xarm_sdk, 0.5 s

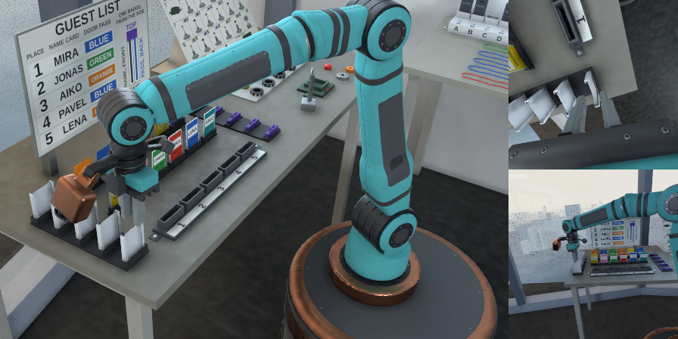R 470 566 899, 0 0 -100, -98 21 0, 24. Camera -102 1331 1666, 32 -76 -57, -91 -42 6
arm.set_servo_cartesian([470.5, 566.0, 898.5, 180.0, -0.1, -101.8])
arm.set_gripper_position(186)

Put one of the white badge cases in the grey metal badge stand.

arm.set_servo_cartesian([472.2, 567.9, 895.8, 179.9, -0.2, -95.3])
